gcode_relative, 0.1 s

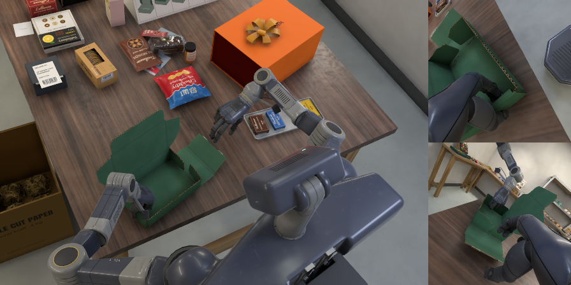R 517 -257 108, -3 37 -93, -6 92 38, 72, tips 15 4 125, 23 91 126, 6 90 126, -10 40 66, -21 39 60. L 466 124 15, 4 31 -95, -4 95 30, 4, tips 16 -33 124, 22 -52 122, 7 -53 121, -10 -43 56, -22 -42 51. Base. Camera -178 476 1496, 41 -41 -82, -60 -80 10

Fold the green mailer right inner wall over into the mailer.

T1 G91 G1 X1.1 Y-5.8 Z-13.1 A0.5 B0.0 C0.3 S53.5
T1 M100 (thumb) -0.1 4.5 -0.2
T1 M100 (index) -0.1 -3.6 0.0
T1 M100 (middle) 0.0 -3.6 0.0
T2 G91 G1 X0.0 Y0.0 Z0.0 A0.0 B0.0 C0.0 S0.0
